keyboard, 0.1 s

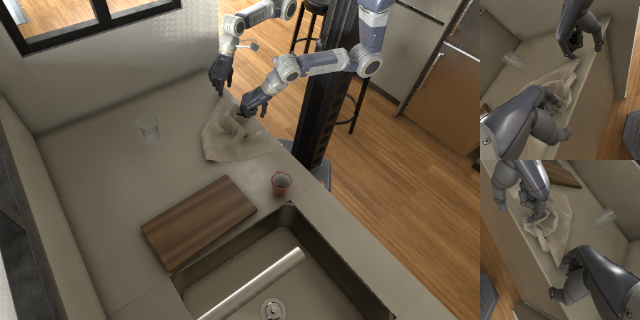R -43 823 979, 5 99 9, -46 10 -88, 27, tips 15 17 124, 15 76 125, 6 43 74, -10 40 66, -22 39 60. L 65 821 840, 9 100 0, 100 -9 -2, 28, tips 15 -17 125, 16 -77 125, 6 -43 75, -10 -40 66, -22 -39 59. Camera 1795, 1 79 61, 100 -2 0

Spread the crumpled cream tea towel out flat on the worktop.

R> d1 w11 e3 L> d10 s5 q3 x1
